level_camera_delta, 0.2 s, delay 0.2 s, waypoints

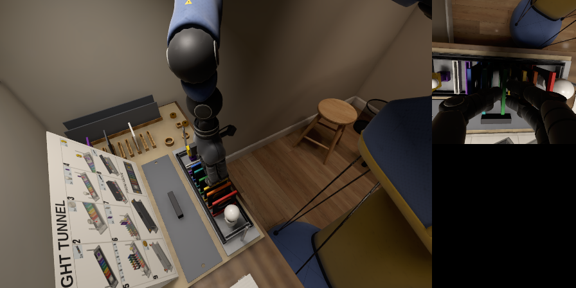R -13 536 312, 4 100 -8, 49 -9 -87, 4, tips 0 -14 176, 15 13 177, -15 13 178. Base. Camera 663, 1 78 62, 100 -1 0

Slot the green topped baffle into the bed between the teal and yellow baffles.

R500496501500499501513t500493501i500508501m500507500 B500500500
